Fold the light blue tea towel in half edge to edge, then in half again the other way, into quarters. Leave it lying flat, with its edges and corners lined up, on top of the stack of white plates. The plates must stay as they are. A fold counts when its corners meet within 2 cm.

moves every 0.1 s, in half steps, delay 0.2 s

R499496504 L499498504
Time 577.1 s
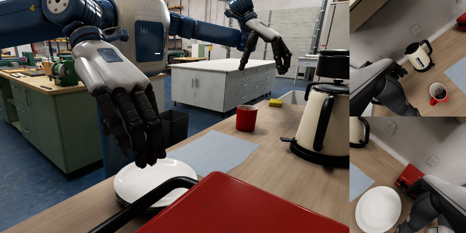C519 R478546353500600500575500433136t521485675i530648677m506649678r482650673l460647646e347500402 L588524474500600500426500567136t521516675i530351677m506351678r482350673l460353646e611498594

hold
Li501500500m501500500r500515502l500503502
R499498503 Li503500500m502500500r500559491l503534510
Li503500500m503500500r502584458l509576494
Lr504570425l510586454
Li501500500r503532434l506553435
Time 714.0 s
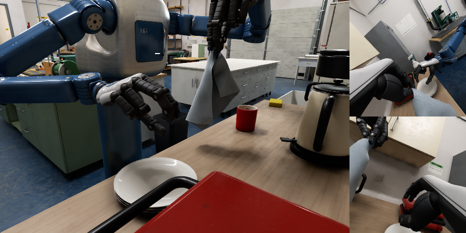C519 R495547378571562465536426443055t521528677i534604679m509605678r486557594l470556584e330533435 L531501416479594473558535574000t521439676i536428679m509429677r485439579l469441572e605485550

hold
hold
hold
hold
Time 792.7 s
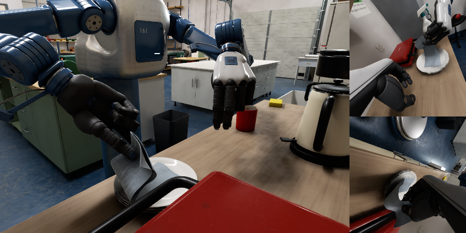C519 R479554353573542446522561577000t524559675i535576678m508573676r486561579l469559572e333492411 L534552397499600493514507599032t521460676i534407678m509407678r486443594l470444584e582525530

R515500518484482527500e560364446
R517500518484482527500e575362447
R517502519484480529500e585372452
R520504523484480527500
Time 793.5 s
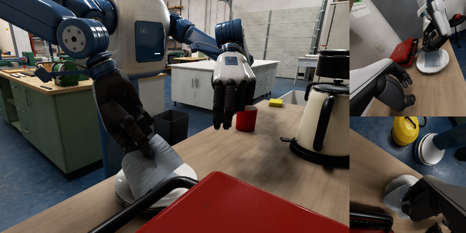C519 R487558360568556453476578557000t524559675i535576678m508573676r486561579l469559572e361447394 L534552397499600493514507599032t521460676i534407678m509407678r486443594l470444584e582525530

R526512521486472520500
R524512519487474517500
R515506514491484511500
hold
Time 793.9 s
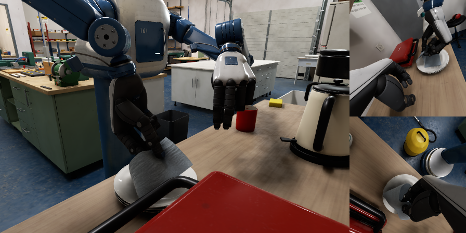C519 R492561364568561459455579542000t524559675i535576678m508573676r486561579l469559572e378437391 L534552397499600493514507599032t521460676i534407678m509407678r486443594l470444584e582525529

hold
hold
hold
L501498504
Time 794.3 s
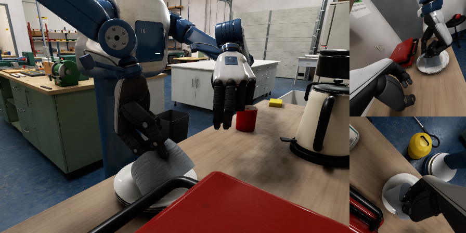C519 R492561364568562459452579539000t524559675i535576678m508573676r486561579l469559572e380436391 L533552397499600493514507599032t521460676i534407678m509407678r486443594l470444584e582525529

R499496504
hold
hold
hold
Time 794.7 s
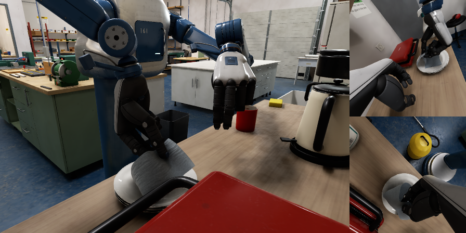C519 R493561365568562459452578539000t524559675i535576678m508573676r486561579l469559572e380436391 L534552397499600493514507599032t521460676i534407678m509407678r486443594l470444584e582525530

R507500508493502492500
R513504514488504483500
R506510517
R494514515500502500500
R487516513504502507500
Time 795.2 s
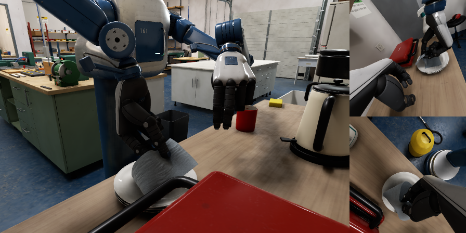C519 R494562366571554455459584536000t524559675i535576678m508573676r486561579l469559572e379438390 L534552397499600493514507599032t521460676i534407678m509407678r486443594l470444584e582525530

R487518511508504510500
R485516512508504510500
R484512510506502511500
R488506508
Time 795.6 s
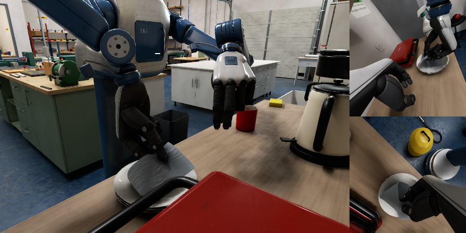C519 R491567368566560456455579541000t524559675i535576678m508573676r486561579l469559572e382437390 L534552397499600493514507599032t521460676i534407678m509407678r486443594l470444584e582525530

hold
hold
hold
hold
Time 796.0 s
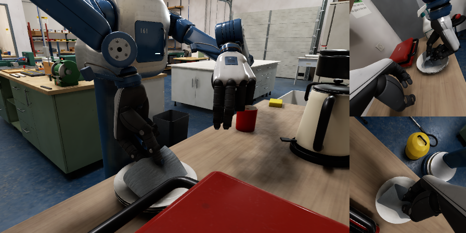C519 R490568368565563457453577542000t524559675i535576678m508573676r486561579l469559572e383436389 L534552397499600493514507599032t521460676i534407678m509407678r486443594l470444584e582525530

hold
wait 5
Lt502499500i500498500
Lt529494500i501484502m501488504r500500503
Lt560462485i504439494m501457507r499496534l500503511
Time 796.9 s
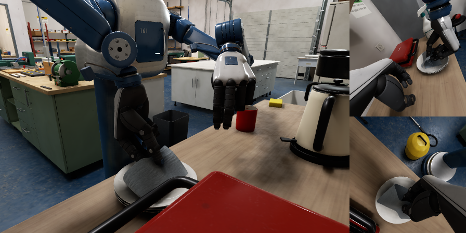C519 R490568368564563457453577542000t524559675i535576678m508573676r486561579l469559572e383436389 L534552397499600493514507599033t523460677i534405678m509406678r486443594l470444584e582525530

Lt568436463i504414477m499412493r493449574l493484548
Lt541418443i502420465m497400470r489375555l479429561
Lt496425442i500451467m497432469r490366512l469388526
Lt484455464i500479482m498471480r496407471l479402488
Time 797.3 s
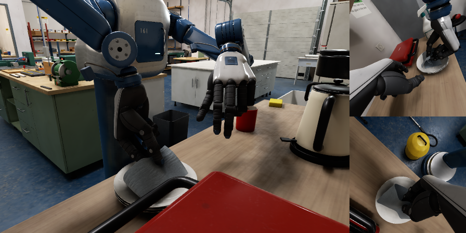C519 R490568368564563457453577542000t524559675i535576678m508573676r486561579l469559572e383436389 L534552397499600493514507599058t598399642i538320659m508319674r479390670l463426636e582525530

Lt491484486i499497498m499488489r501474483l491463484
Lt497503503i493522520m499511508r501501501l498492493
Lt494524515i486566539m498578526r502546525l501517511
Lt480543518i489607533m501636495r506612509l512564516
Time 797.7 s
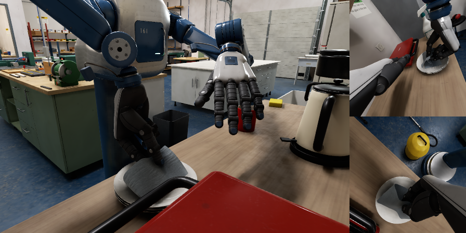C519 R490568368564563457453577542000t524559675i535576678m508573676r486561579l469559572e383436389 L534552397499600493514507599037t585357608i535306648m506290653r476304647l440337631e582525530

Lt465559507i495603514m503624446r509626459l525604483
Lt457558492i499560499m503566435r508585426l524587447
Lt470538491i500521496r504528441l520539442
Lt483520496i500504499m501502491r501504477l507505470
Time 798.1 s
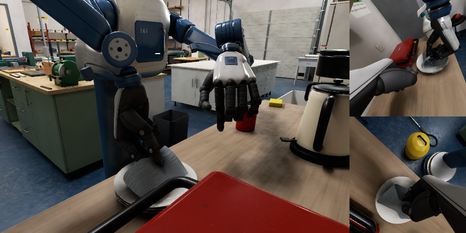C519 R490568368564563457453577542000t524559675i535576678m508573676r486561579l469559572e383436389 L534552398499600493514507599000t549417622i524422680m508436621r485439619l463440617e582525530

Lt494503496i500504499m500501497r500501493l501501492
Lt497489506i502494502m499502492r500500493l500501494
Lt498489506i502494502r500501493l499501494
Lt500489506i502494502m499502492r500501495l500500494
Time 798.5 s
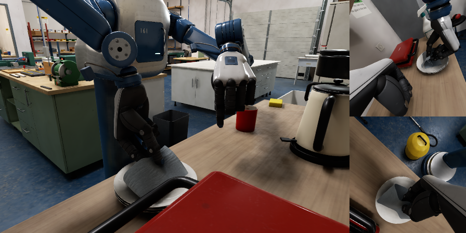C519 R490568368564563457453577542000t524559675i535576678m508573676r486561579l469559572e383436389 L534552397499600493514507599000t531433617i524425679m508439610r486443593l469446586e582525530

Lt500496509i503500500m500501493r500502496l500500495
Lt500498510m500501493r500502496
Lt500499511i503502500m500501493r500502496
Lt499500511i503502500m500501493
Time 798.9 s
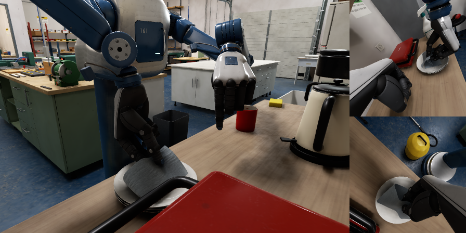C519 R490568368564563457453577542000t524559675i535576678m508573676r486561579l469559572e383436389 L534552397499600493514507599000t530427627i527413682m508441599r486445586l469446578e582525530

Lt499500511i503503500m500501494r500501498
Lt499502511i503505499m500501496
Lt499504511
Lt498505511i500506498
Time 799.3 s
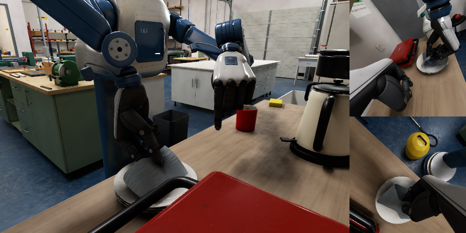C519 R490568368564563457453577542000t524559675i535576678m508573676r486561579l469559572e383436389 L534552397499600493514507599000t529428643i532415682m508442591r486447583l469446578e582525530

Lt498506511i499506498
Lt498507511i499507498
Lt500489502i498494501
Lt499493505i498494501
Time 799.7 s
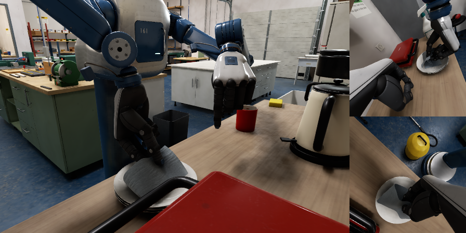C519 R490568368564563457453577542000t524559675i535576678m508573676r486561579l469559572e383436389 L534552397499600493514507599000t527436657i531423679m508443591r486447583l468446578e582525530

Lt497519509i498494501
Lt499524511i499494500
Lt498530511i500494500
Lt499516507i500494500
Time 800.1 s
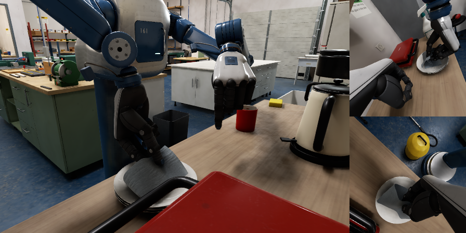C519 R490568368564563457453577542000t524559675i535576678m508573676r486561579l469559572e383436389 L534552397499600493514507599000t524446666i529415681m508443591r486447583l468446578e582525530

Lt499507504i500494500
Lt499504502i500494500
Lt499506502i500494500
Lt499508503i500494500
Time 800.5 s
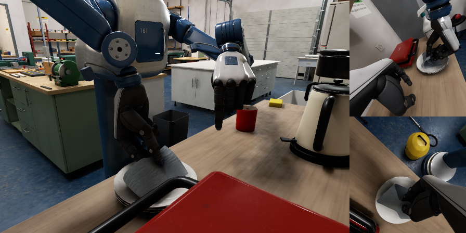C519 R490568368564563457453577542000t524559675i535576678m508573676r486561579l469559572e383436389 L534552397499600493514507599017t523462673i529406681m508443591r486447583l468446578e582525530

Lt498509503i500494499
Lt499507502i501494499
Li501494499
Li501511499
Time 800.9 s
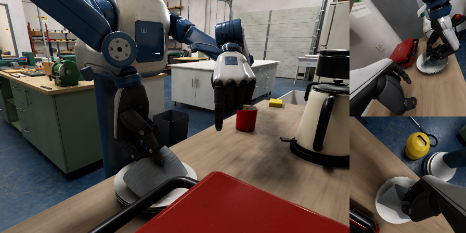C519 R490568368564563457453577542000t524559675i535576678m508573676r486561579l469559572e383436389 L534552397499600493514507599031t521472677i530398680m508443591r486447583l468446578e582525530

Li502514497
Li502514497
Li501513496
Li500513496
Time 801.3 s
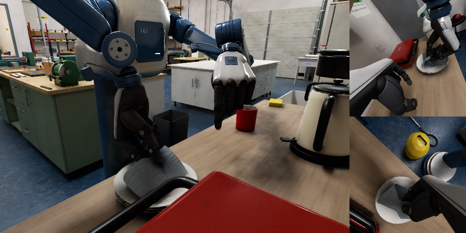C519 R490568368564563457453577542000t524559675i535576678m508573676r486561579l469559572e383436389 L534552397499600493514507599025t521473677i532412677m508443591r486447583l468446578e582525530

Li499513495
Li498512495
Li498512494
Li498512494
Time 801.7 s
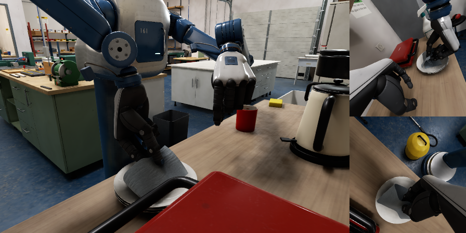C519 R490568368564563457453577542000t524559675i535576678m508573676r486561579l469559572e383436389 L534552397499600493514507599017t521473677i531427671m508443591r486447583l468446578e582525530

Li499512493
Li499511493
Li498511492
Li499508493
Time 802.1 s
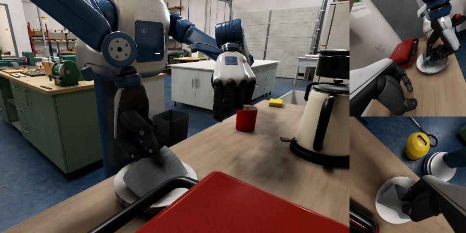C519 R490568368564563457453577542000t524559675i535576678m508573676r486561579l469559572e383436389 L534552397499600493514507599009t521473677i529443663m508443591r486447583l468446578e582525530

L495498504496502501500i499505495
L480500503484508503500i499503496
L465502504472514505500i500503496
L457504504467516507500i500502496
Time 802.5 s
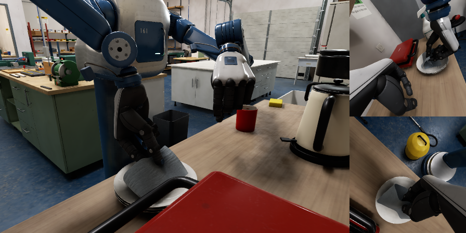C519 R490568368564563457453577542000t524559675i535576678m508573676r486561579l469559572e383436389 L532552397498599488517512598005t521473677i527451655m508443591r486447583l468446578e582527531

L456504500465516510500i500502496
L454506497467516509500i500502496
L454508495468516511500i500502496
L451508492469518513500t499502500i500501496
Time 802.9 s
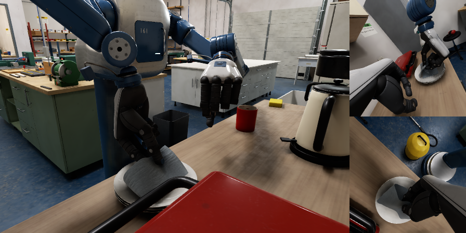C519 R490568368565563457453577542000t524559675i535576678m508573676r486561579l469559572e383436389 L521553395490593464528537589004t521474677i527455649m508443591r486447583l468446578e580538540

R499498503 L452510489469518513500t499504500i500501496
R499496503 L451514487469518513500i499501496
R501492502 L449518486471518514500t500502500i499501496
R501488502499500498500 L445522481472518516500i500501496e498496494
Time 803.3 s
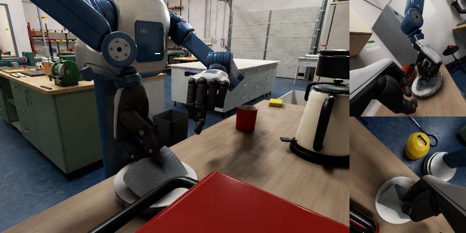C519 R490568368564563457453577542000t524559675i535576678m508573676r486561579l469559572e383436389 L510555391477582447534558574007t521477677i527456644m508443591r486447583l468446578e576547544

R501488502 L449522480474516515500t500499500i500501496e516466480
R501492502 L461520484481512511500i500501496e519460475
R501492502 L475514488486508509500i500501496e503484478
R501492502 L478512491490508508500i500501496e478514484
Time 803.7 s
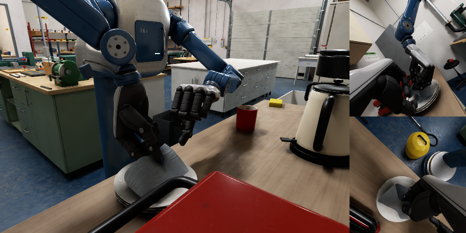C519 R490566368565562457453578542000t524559675i535576678m508573676r486561579l469559572e382436390 L500559386464570438536571560005t521477677i527457638m508443591r486447583l468446578e577543542

R501492504499500498500 L474512492490508508500t500499500i500501496e451548492
R501492504 L477506495491506505500i500500496
L487504500495504504500i500500496
R499496503 Li500500496
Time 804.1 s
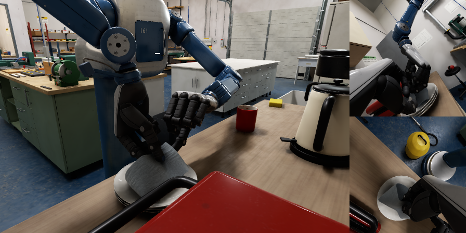C519 R490565368566562456454578542000t524559675i535576678m508573676r486561579l469559572e381436390 L496561383459565436536576554004t521476677i527458633m508443591r486447583l468446578e571549541

Li500500496
Li500500496
L499496503i500500496
L498496501i500500496
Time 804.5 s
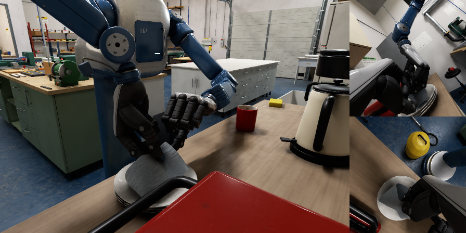C519 R490565368566562456454578542000t524559675i535576678m508573676r486561579l469559572e381436390 L496561383458564436535577553004t521476677i527458628m508443591r486447583l468446578e568552541

L494502489495500504500i500500496
L490508478489500506500i500500496
L485512474490500508500i500500496
L485506474490498508500i500499496
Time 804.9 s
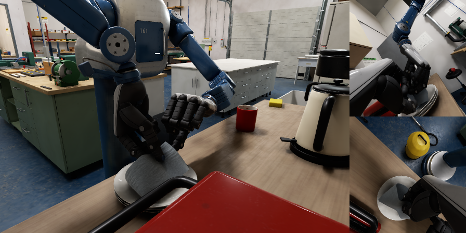C519 R490565368565562456454578542000t524559675i535576678m508573676r486561579l469559572e381436390 L495562380456561434534579551004t521476677i527458623m508443591r486447583l468446578e561558540

L483504476491498505500i500499496
L482504479492498503500i500499496
L490502484i500499496
L499502490t500499500i500499496
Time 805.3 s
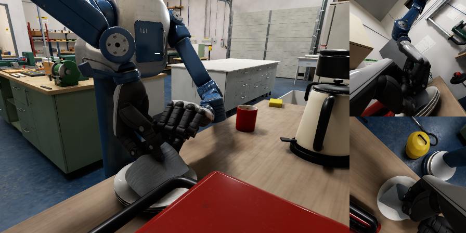C519 R490565368566562456454578542000t524559675i535576678m508573676r486561579l469559572e381436390 L491564374454555430530584545005t521476677i527457617m508443591r486447583l468446578e547565537

R499500504501500502500 L509502489i500499496e492492482
R498502505 L514500487i500499496e497488480
R496504506501500504500 L520500485i500499497e501486478
R492508507 L521500487i500499497e504484480
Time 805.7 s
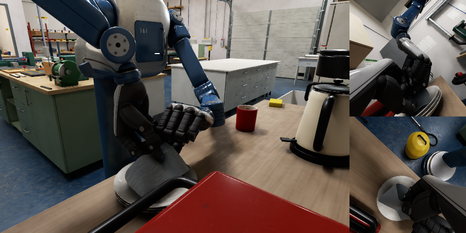C519 R490566368565562457453578542000t524559675i535576678m508573676r486561579l469559572e382436390 L493565371454555430530584545005t521475677i527456612m508443591r486447583l468446578e545565534

R491512510501502504500 L516498490i501499497e504484482
R487514511501502504500 L511496496i501498497e506488487
R489514510498498507500 L507496502i500498497e506492492
R490510508497496510500 L506496506i500498497e505496496
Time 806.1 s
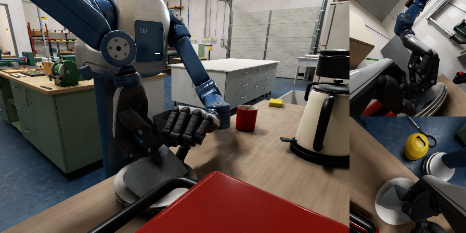C519 R488569369563565457451576543000t524559675i535576678m508573676r486561579l469559572e383436389 L497565368454555430530584546005t521475677i528454607m508443591r486447583l468446578e547562532

R496504506498496507500 L509494514500500500500i500498497e511494502
L515494520502500499500i500498497e523490507
L519488525505500496500i500498497e541478509
R499498504 L518486528511500494500i500498497e558466508
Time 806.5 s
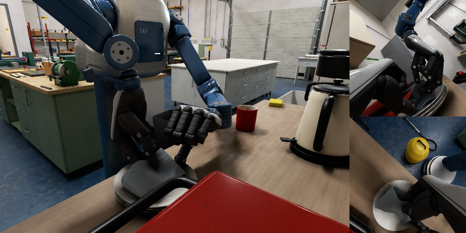C519 R487571370561567458447574541000t524559675i535576678m508572676r486561579l469559572e386435389 L499564371455556430531583546007t521475677i527451603m508443591r486447583l468446578e551561534

L523484524514500491500i501498497e575446502
L524486519516498490500i501498497e582428493
L525484512517496488500i501498497e583410484
L524486509519496487500i500498497
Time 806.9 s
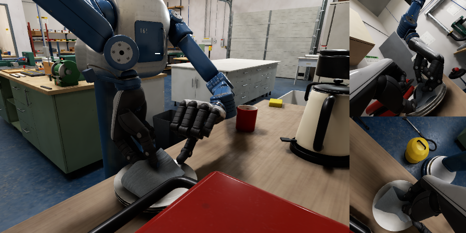C519 R487571370561567458447574541000t524559675i535576678m508572676r486561579l469559572e386435389 L503563375459564435534577554008t521475677i528449600m508443591r486447583l468446578e566550536

L521486505519496487500i500498497e572380469
L518488504516496490500i500498497e554384467
L516488503514496493500i500498497e540392467
L514490504514496491500i500498497e527402467
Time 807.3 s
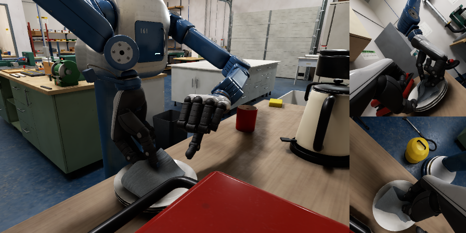C519 R487571370561567458447574541000t524559675i535576678m508572676r486561579l469559572e386435389 L509562376467575443538566565009t521475677i529446595m508443591r486447583l468446578e582526531

L511490502514494491500i500498497e516412467
L515488501518492490500i501497498e502452474
L521486499527490486500i501497498e493478479
L528486495533488484500i501497498e489464468
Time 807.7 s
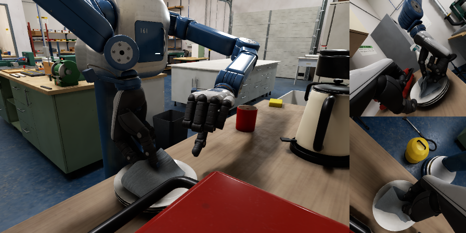C519 R487571370561567458447574541000t524559675i535576678m508572676r486561579l469559572e386435389 L512561376473582449539557572010t521475677i529443592m508443591r486447583l468446578e587510526

L531486491532488483500e488442458
L523488494525490487500t500499500
L508494499
L503496503503498497500t501500500
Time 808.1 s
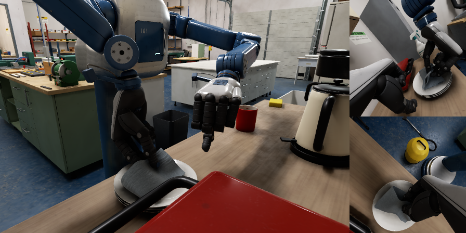C519 R487571370561567458447574541000t524559675i535576678m508572676r486561579l469559572e386435389 L519560375485594468537535586012t521474677i530440590m508443591r486447583l468446578e586501520

Lt500502500
Lt500503500
R498496507 Lt500503500
R496496512 Lt500503500
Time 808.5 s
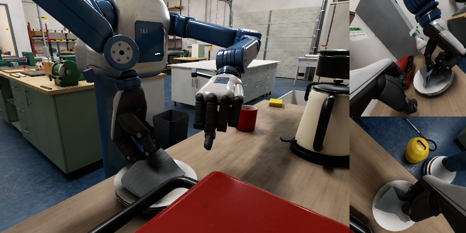C519 R487571370561567458447574541000t524559675i535576678m508572676r486561579l469559572e386435389 L519560375486594468537534586013t521476677i530440590m508443591r486447583l468446578e585500520

R495496516 Lt500503500
R498496518 Lt499503500
R499496515
hold
